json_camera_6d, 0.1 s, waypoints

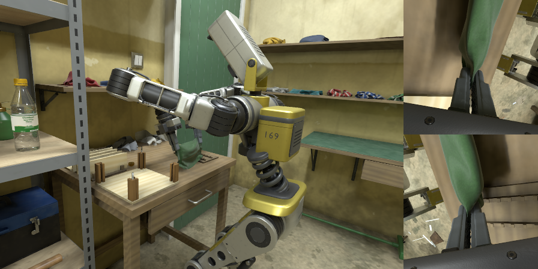R -13 32 1121, 16 98 -11, -74 19 64, 4. L -113 57 984, 32 94 11, 80 -21 -56, 5. Base. Camera 1182, 6 -97 -22
{"right": {"position": [-0.013, 0.032, 1.121], "rotation": [-0.649, 0.023, -0.761, -0.744, 0.190, 0.640], "gripper": 0.004}, "left": {"position": [-0.113, 0.057, 0.984], "rotation": [0.505, -0.263, 0.822, 0.803, -0.207, -0.559], "gripper": 0.005}, "base": [0.000, 0.000, 0.000]}

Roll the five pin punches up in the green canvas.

{"right": {"position": [0.000, 0.027, 1.135], "rotation": [-0.648, 0.027, -0.761, -0.743, 0.197, 0.640], "gripper": 0.000}, "left": {"position": [-0.100, 0.051, 0.998], "rotation": [0.505, -0.264, 0.822, 0.801, -0.212, -0.560], "gripper": 0.007}, "base": [0.000, 0.000, 0.000]}
